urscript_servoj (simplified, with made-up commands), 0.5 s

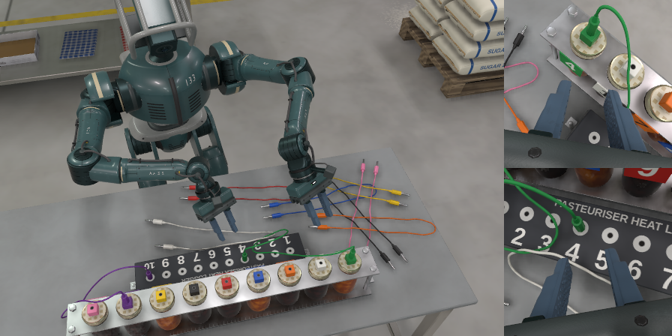R joints 98 18 -96 90 68 -68 61, 577 2 943, 54 16 -83, 29 -96 0, 36. L joints 116 24 -115 62 87 -66 57, 698 230 1053, 59 18 -79, 30 -95 1, 36. Torso joints 318. Base. Camera 1255 -203 2050, -60 25 -76, 39 92 -1
right: servoj([1.7090, 0.3183, -1.6823, 1.5651, 1.1901, -1.1799, 1.0660])
right: rq_move(173)
left: servoj([2.0222, 0.4253, -2.0132, 1.0902, 1.5107, -1.1491, 0.9960])
left: rq_move(172)
set_torso([0.318])
set_base([0.000, 0.000, 0.0000])

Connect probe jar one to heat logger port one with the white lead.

right: servoj([1.7109, 0.3264, -1.6457, 1.3552, 1.6565, -1.4680, 0.3997])
left: servoj([2.0026, 0.3769, -1.9239, 1.1222, 1.9252, -1.5528, 1.2859])
set_base([0.000, 0.000, -0.0001])
